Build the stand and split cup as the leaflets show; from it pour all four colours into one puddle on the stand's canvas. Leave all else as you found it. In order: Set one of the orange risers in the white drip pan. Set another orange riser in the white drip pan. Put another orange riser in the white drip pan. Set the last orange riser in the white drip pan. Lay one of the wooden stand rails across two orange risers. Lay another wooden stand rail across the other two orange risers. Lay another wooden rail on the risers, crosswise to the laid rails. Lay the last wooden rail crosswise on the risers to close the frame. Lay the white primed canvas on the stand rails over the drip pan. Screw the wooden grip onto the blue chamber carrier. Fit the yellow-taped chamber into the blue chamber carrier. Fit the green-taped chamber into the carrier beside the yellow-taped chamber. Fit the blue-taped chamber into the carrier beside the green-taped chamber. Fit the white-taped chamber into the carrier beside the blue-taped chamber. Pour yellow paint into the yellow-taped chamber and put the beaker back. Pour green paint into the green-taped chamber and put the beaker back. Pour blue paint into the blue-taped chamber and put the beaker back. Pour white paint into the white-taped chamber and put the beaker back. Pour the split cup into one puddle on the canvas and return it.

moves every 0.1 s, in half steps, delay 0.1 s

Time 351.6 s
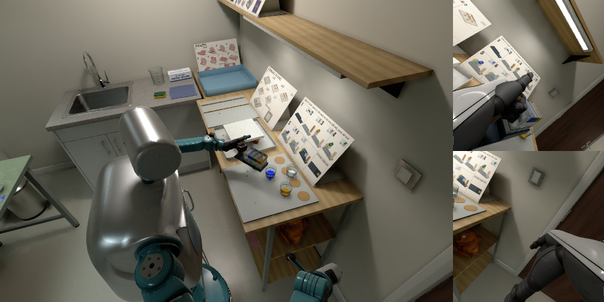C542 R561701320492596526596500529071t515488623i516605624m506543574e497642243 L512687460557497418418502443000t567406579i522463566m505465559e393691472

L486502589499460496500
L486500589499460496500
L488500589498460498500
L488500589498462498500
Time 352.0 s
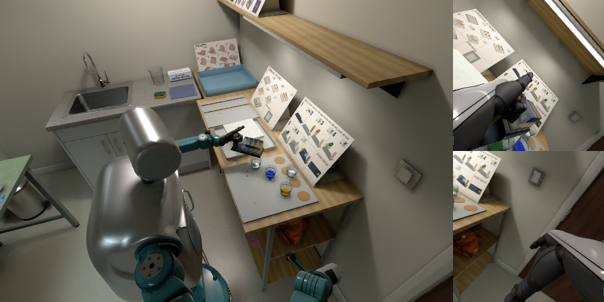C542 R561701320492596526596500529071t515488623i516605624m506543574e497642243 L509687480578495437437503422000t567406579i522463566m505465559e389694468

L486498587498462498500
L486498587498460498500
L488500587498460498500
L490500588498460498500
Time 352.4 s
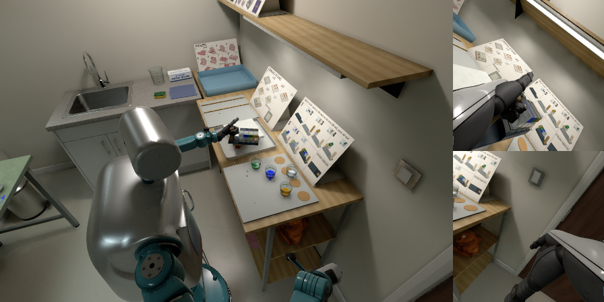C542 R561701320492596526596500529071t515488623i516605624m506543574e497642243 L507687499592494461461502408000t567406579i522463566m505465559e388694467

L490498586500462498500
L489498583500462498500e517506506
L491500576498466498500e522510504
L493500562498470498500e522508504
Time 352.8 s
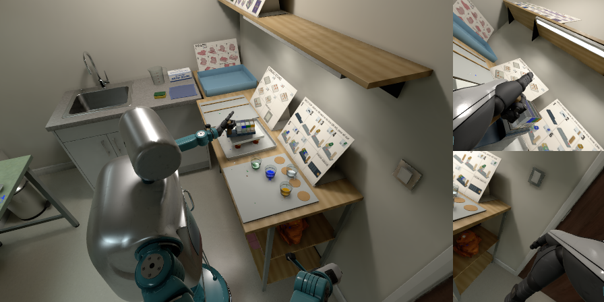C542 R561701320492596526596500529071t515488623i516605624m506543574e497643243 L505687518599492487487502401000t567406579i522463566m505465559e392695468

L495498544500478500500e518504504
L496498528500486500500e512502502
L497498514e506502501
Le502502500
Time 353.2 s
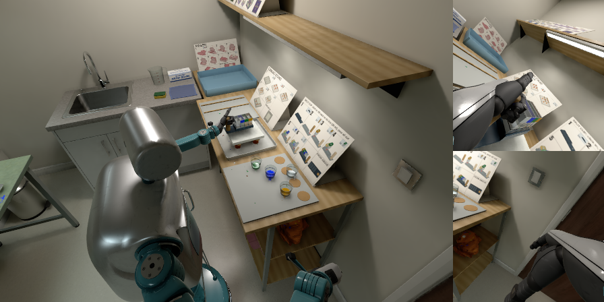C542 R561701320492596526596500529071t515488623i516605624m506543574e497643243 L504687527600492501501501400000t567406579i522463566m505465559e394696469

hold
hold
hold
hold
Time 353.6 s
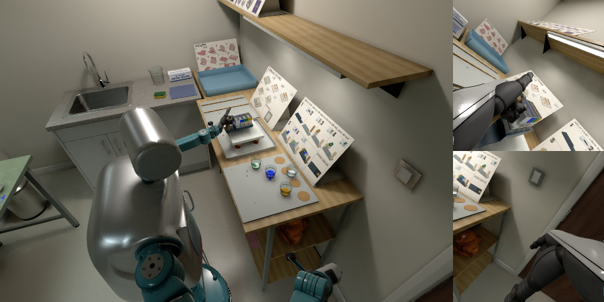C542 R561701320492596526596500529071t515488623i516605624m506543574e497643243 L504687528600492501501501400000t567406579i522463566m505465559e394696469

L500500500
hold
hold
hold
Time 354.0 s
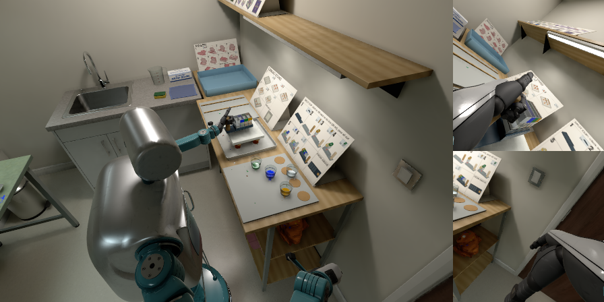C542 R561701320492596526596500529071t515488623i516605624m506543574e497643243 L504687528600492501501501400000t567406579i522463566m505465559e394696469

L498498500498506500500
L496498497494512499500
L495498497488522498500
L493498496484528497500
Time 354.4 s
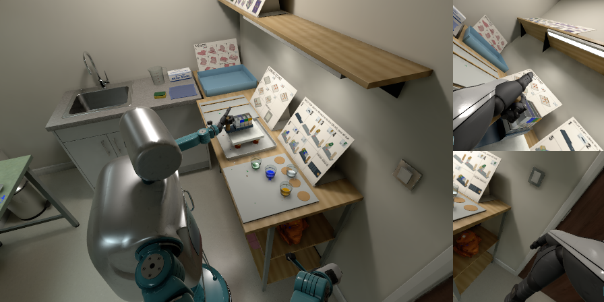C542 R561701320492596526596500529071t515488623i516605624m506543574e497643243 L504687527599491495495498400000t567406579i522463566m505465559e393694470

L493496496482530496500
L493496496478528496500
L494496499474520497500e490474516
L496496501468512497500
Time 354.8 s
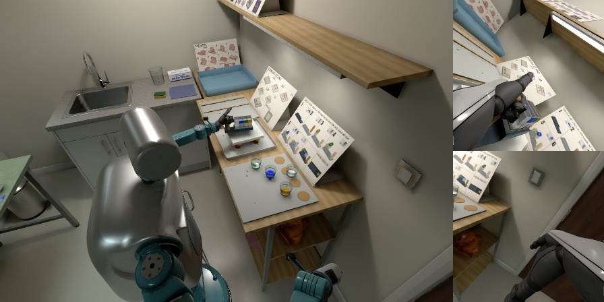C542 R561701320492596526596500529071t515488623i516605624m506543574e497643243 L502686526596486477475484405000t567406579i522463566m505465559e390688474

L497496504464506499500
L499494506464502499500e489458522
L500496508461500500500
L500498508461498500500
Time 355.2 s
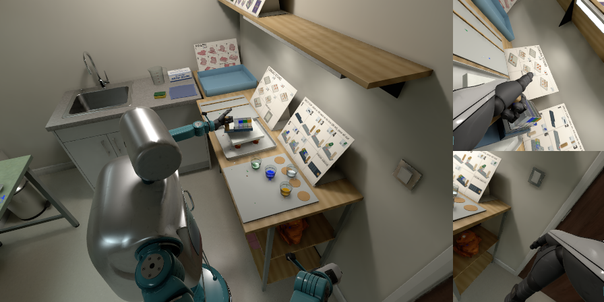C542 R561701320492596526596500529071t515488623i516605624m506543574e497642243 L502686527595479477471460413000t567406579i522463566m504465559e388679478

L500502508462500498500
L500502510462500498500e501472515
L500502510462500498500e501474513
L500502510465500499500e501474513
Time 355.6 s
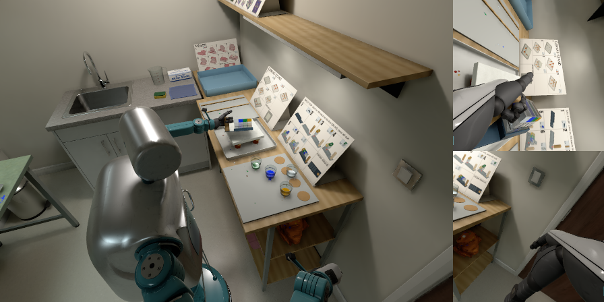C542 R561701320492596526596500529071t515488623i516605624m506543574e497642243 L502686529595474484471438427000t567406579i522463566m504465559e388672482

L500502508469500500500e502478511
L500502508473500501500
L500502508478498499500
L499504506480498500500
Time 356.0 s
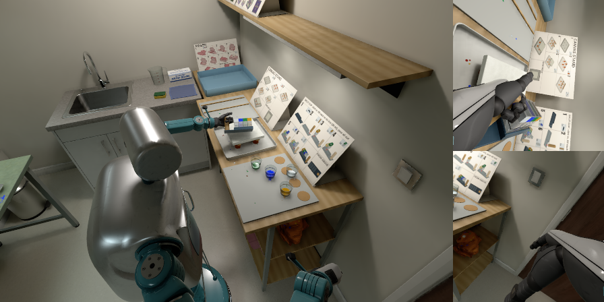C542 R561701320492596526596500529071t515488623i516605624m506543574e497643243 L502686531595471490471424442000t567406579i522463566m504464559e389668484

L499504506480500498500
L501504506480500498500
L500506508480500500500e506502501
L501506506482500500500e506502501
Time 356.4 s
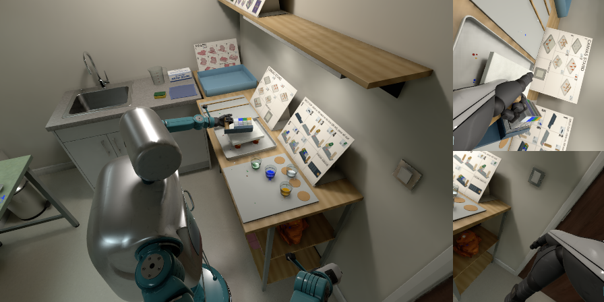C542 R561701320492596526596500529071t515488623i516605624m506543574e497643243 L502687533595469495470417453000t567406579i522463566m504464560e390667485

L498506508482500500500
L499506506480500500500
L501504506480500500500
L500502508480500498500
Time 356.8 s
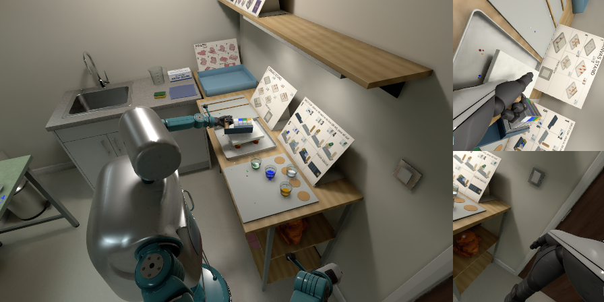C542 R561701320492596526596500529071t515488623i516605624m506543574e497642243 L502689534595469499471411465000t567406579i522463566m504464560e391667485

L500498508482500498500e506504501
L500498508482500500500e504502501
L501496506480500500500
L501496506480500500500
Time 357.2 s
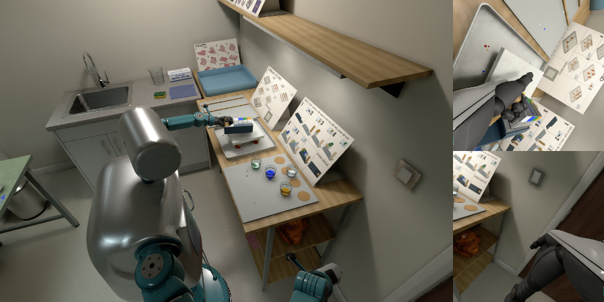C542 R561701320492596526596500529071t515488623i516605624m506543574e497643243 L502689536595469503470407478000t567406579i522463566m504464560e392667486

L498498508480500498500
L498500508480500498500e506504501
L500500508480500500500e508502502
L500498508480500500500
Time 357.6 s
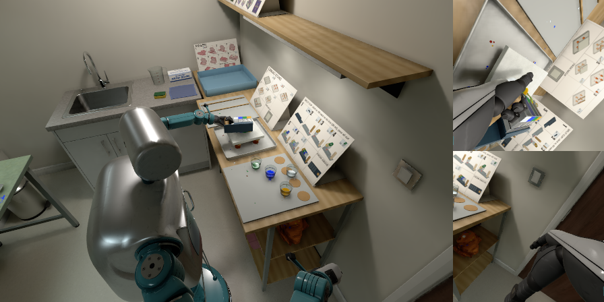C542 R561701320492596526596500529071t515488623i516605624m506543574e497643243 L502689538595469508470405491000t567406579i522463566m504464560e393666487

L500498508480500500500
L500500508478500499500e510504502
L500500510474500499500e512512500
L500502510471500500500e514512501
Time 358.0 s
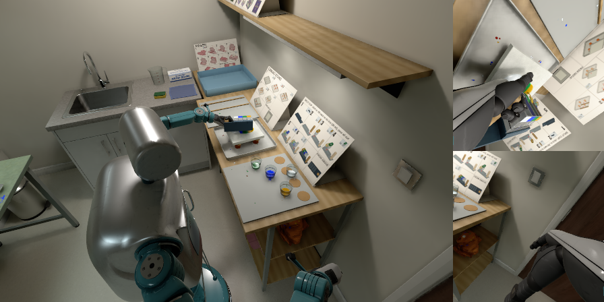C542 R561701320492596526596500529071t515488623i516605624m506543574e497643243 L502689540595470513469405506000t567406579i522463566m504464560e396667487

L500502510471500500500
L500500510472500498500
L500498510472500498500e518504504
L500496510471500500500e518504504
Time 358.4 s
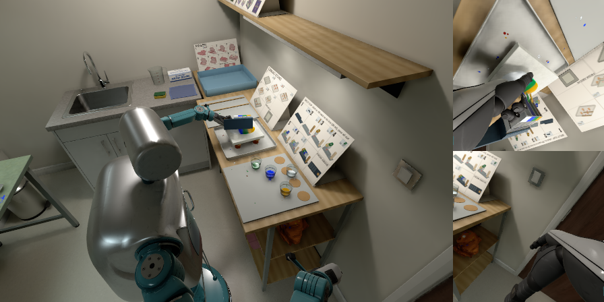C542 R561701320492596526596500529071t515488623i516605624m506543574e497643243 L502689542595473518469408525000t567406579i522463566m504464560e399668488

L500496510471500500500e518502504
L500496510471500500500e520504504
L500494510474500499500
L500496508474500499500
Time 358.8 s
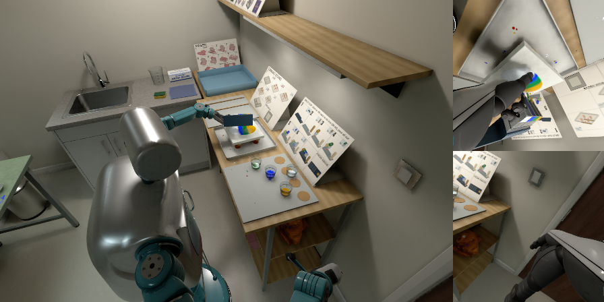C542 R561701320492596526596500529071t515488623i516605624m506543574e497643243 L502689545595477523469415543000t567406579i522463566m504464560e403669489

L499496506480500500500
L499498504486500499500
hold
hold
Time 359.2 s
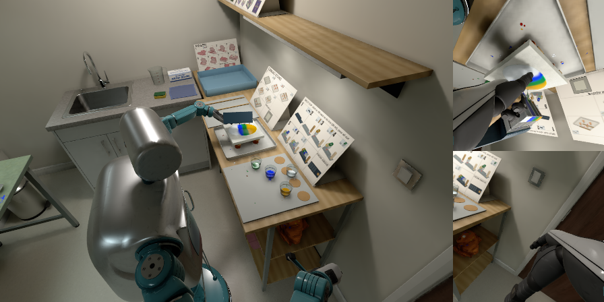C542 R561701320492596526596500529071t515488623i516605624m506543574e497643243 L502688546594480526468422554000t567406579i522463565m504464560e405668489

hold
hold
hold
hold
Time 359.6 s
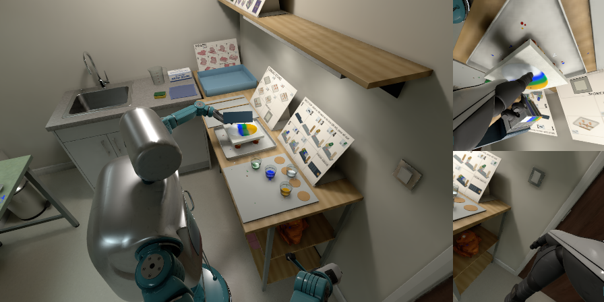C542 R561701320492596526596500529071t515488623i516605624m506543574e497643243 L501688546594480526468422554000t567406579i522463565m504464560e405668489

hold
hold
hold
hold
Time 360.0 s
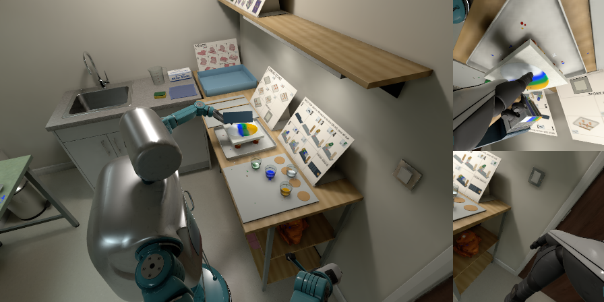C542 R561701320492596526596500529071t515488623i516605624m506543574e497643243 L502688546594480526468422554000t567406579i522463565m504464560e405668489

hold
hold
hold
hold
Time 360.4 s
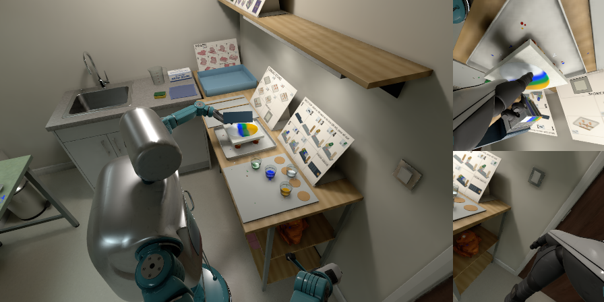C542 R561701320492596526596500529071t515488623i516605624m506543574e497643243 L501688546594480526468422554000t567406579i522463565m504464560e405668489

hold
hold
hold
hold
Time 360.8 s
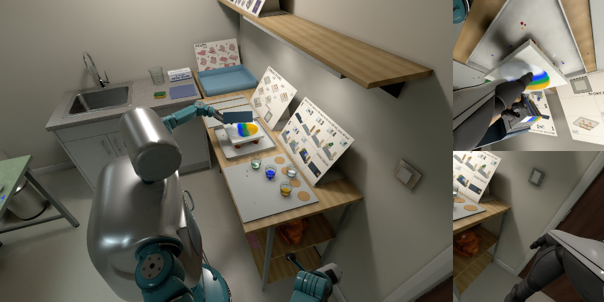C542 R561701320492596526596500529071t515488623i516605624m506543574e497643243 L501688546594480526468422554000t567406579i522463565m504464560e405668489

hold
hold
hold
hold
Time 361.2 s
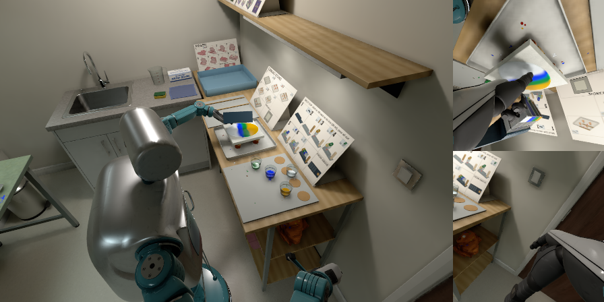C542 R561701320492596526596500529071t515488623i516605624m506543574e497643243 L501688546594480526468422554000t567406579i522463565m504464560e405668489

hold
hold
hold
hold
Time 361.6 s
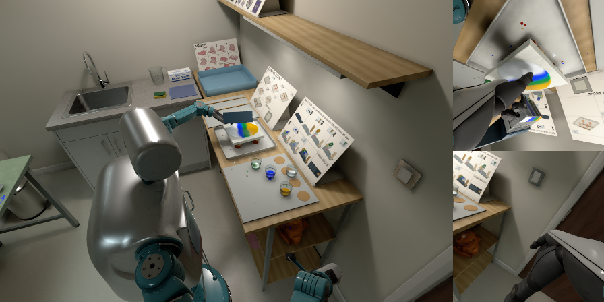C542 R561701320492596526596500529071t515488623i516605624m506543574e497643243 L501688546594480526468422554000t567406579i522463565m504464560e405668489

hold
hold
hold
hold
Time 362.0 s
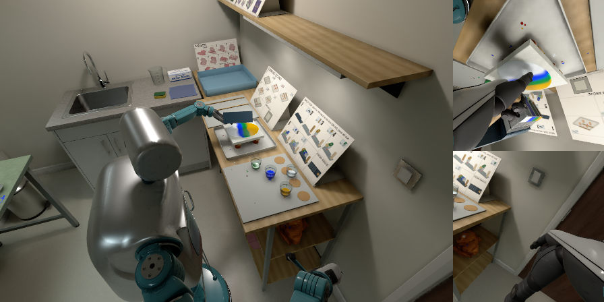C542 R561701320492596526596500529071t515488623i516605624m506543574e497643243 L501688546594480526468422554000t567406579i522463565m504464560e405668489

hold
hold
hold
hold
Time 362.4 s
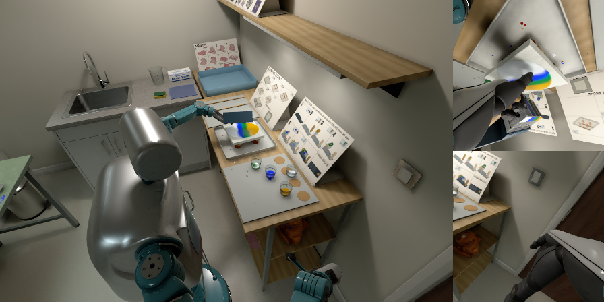C542 R561701320492596526596500529071t515488623i516605624m506543574e497643243 L501688546594480526468422554000t567406579i522463565m504464560e405668489

hold
hold
hold
hold
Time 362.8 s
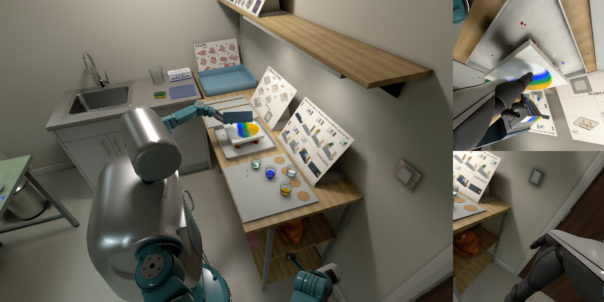C542 R561701320492596526596500529071t515488623i516605624m506543574e497643243 L501688546594480526468422554000t567406579i522463565m504464560e405668489

hold
hold
hold
L500500498504500501500
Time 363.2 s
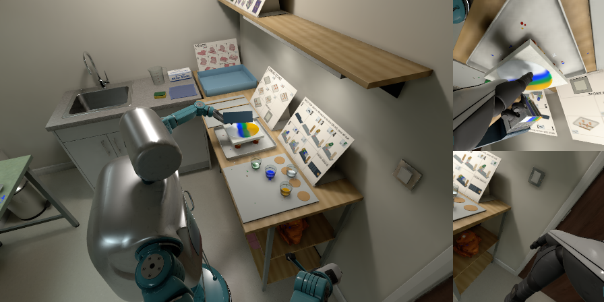C542 R561701320492596526596500529071t515488623i516605624m506543574e497643243 L501688546594480526468422554000t567406579i522463565m504464560e405668489

L501500496512500500500
L500502492522500501500
L500502488529500500500
L501506486535500501500
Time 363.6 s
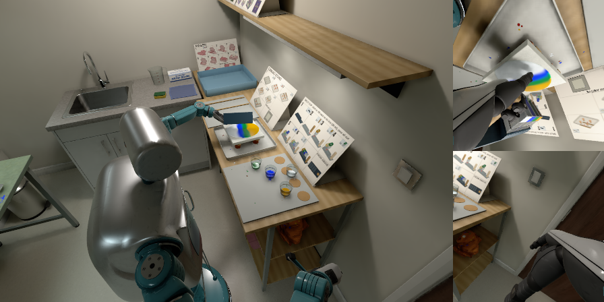C542 R561701320492596526596500529071t515488623i516605624m506543574e497643243 L502689545595478524469416544000t567406579i522463565m504464560e402669488

L501506486536500501500
L499504485538500502500
L499498485539500500500
L499496484537500499500
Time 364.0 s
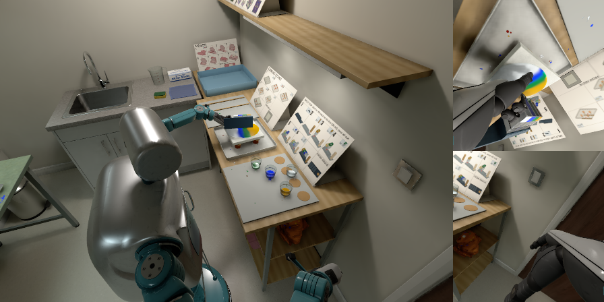C542 R561701320492596526596500529071t515488623i516605624m506543574e497643243 L502690542595473517470407520000t567406579i522463565m504464560e397672486

L501496484537500499500
L501498484536500501500
L501498486538500502500
L499500485539500500500
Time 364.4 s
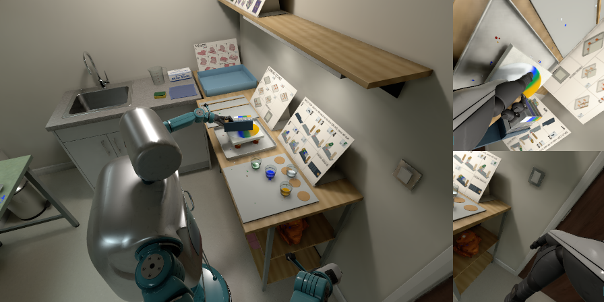C542 R561701320492596526596500529071t515488623i516605624m506543574e497643243 L502689538595470509470405494000t567406579i522463565m504464560e394674484

L499502484539500500500e486510489
L499500484537500499500
L501496484536500501500
L501490486536500501500
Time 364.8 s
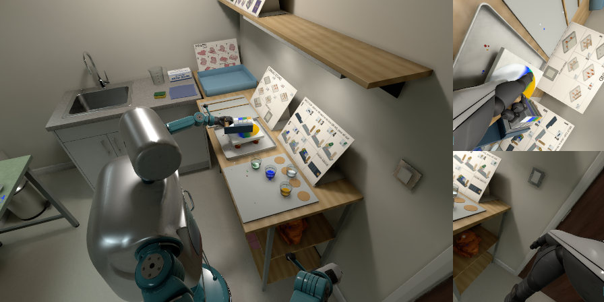C542 R561701320492596526596500529071t515488623i516605624m506543574e497643243 L502689535595468500470410468000t567406579i522463565m504464560e391676482

L501488486538500502500
L499488485539500500500
L499490485537500499500
L501492486537500499500
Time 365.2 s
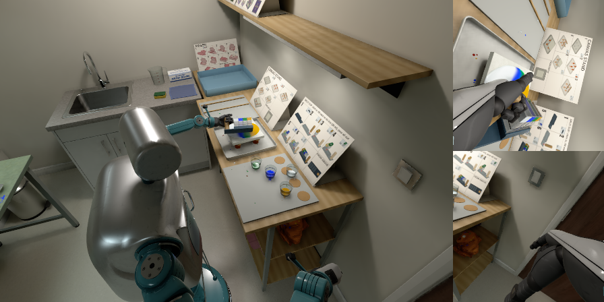C542 R561701320492596526596500529071t515488623i516605624m506543574e497643243 L502687531595470492471422444000t567406579i522463565m504464560e389678480

L500494488539500500500
L500494488538500502500
L500496488538500502500
L502498488539500500500
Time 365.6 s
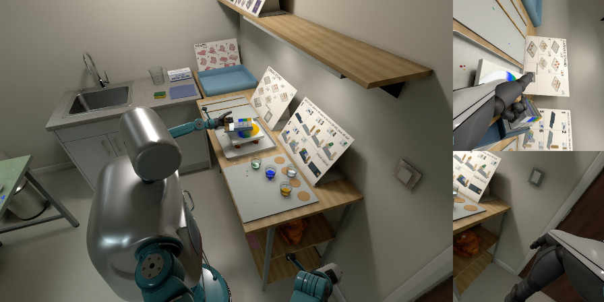C542 R561701320492596526596500529071t515488623i516605624m506543574e497643243 L502686529595475484471440425000t567406579i522463565m504464560e389683477

L502502490537502499500
L499504494537502499500
L499504494536500501500
L499504496536500501500
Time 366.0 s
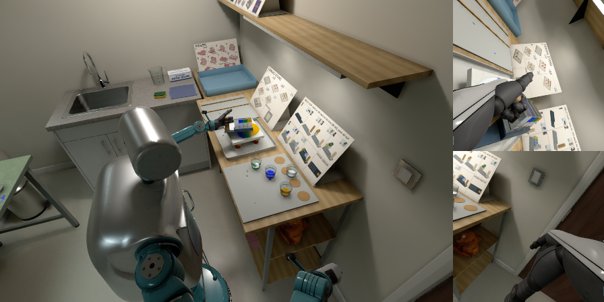C542 R561701320492596526596500529071t515488623i516605624m506543574e497643243 L502686527595480477471463412000t567406579i522463565m504465560e394695469

L501504494539500500500
L501506494539500500500
L502506488537502499500
L505502466529510500500
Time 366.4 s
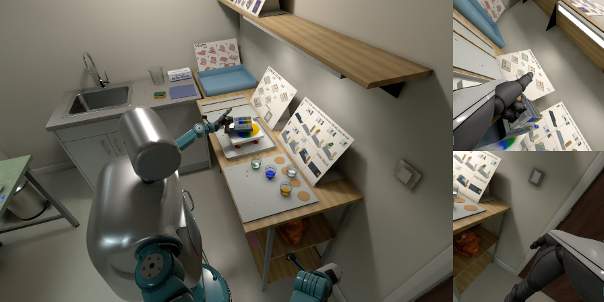C542 R561701320492596526596500529071t515488623i516605624m506543574e497643243 L502688525595487473471487405000t567406579i522463565m504465559e401704462

L511500439520518500500
L515500415512526500500
L518502402506532501500
L519500396502534502500e484502490
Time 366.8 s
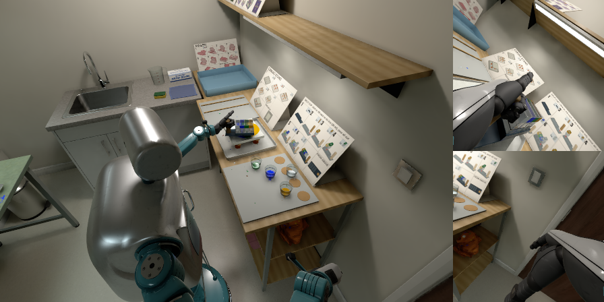C542 R561701320492596526596500529071t515488623i516605624m506543574e497643243 L504688511590491458458499409000t567406579i522463565m504465559e401707457

L520498394502534502500e483500492
L520498394502534500500e491500494
L520498394504534501500e497502493
L520500394504534503500
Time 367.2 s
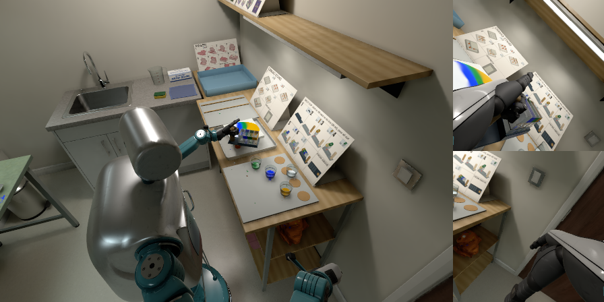C542 R561701320492596526596500529071t515488623i516605624m506543574e497642243 L508688488578493438438500422000t567406579i522463565m504465559e399707456

L522500394502534502500
L522500394502534500500
L522498394504534501500
L522498394504534501500
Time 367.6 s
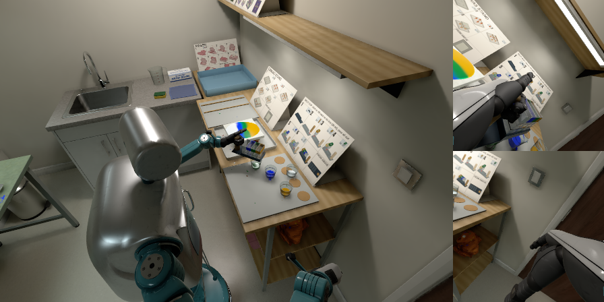C542 R561701320492596526596500529071t515488623i516605624m506543574e497642243 L512688465561495421421501439000t567406579i522463565m504465559e401708456

L522498394504534501500
L522500394502534502500
L522500392502534502500
L522498392504532501500
